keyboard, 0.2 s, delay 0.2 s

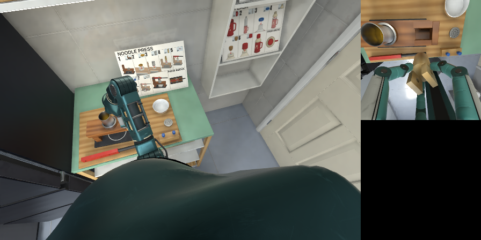R -241 619 361, 2 100 0, 95 -1 -32, 41, tips 0 -27 152, 27 16 151, -25 14 152. Base. Camera 890, 0 87 50, 100 0 0

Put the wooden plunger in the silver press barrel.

> a26 r14 w8 q8 x15 index 0 0 1 middle -1 1 1
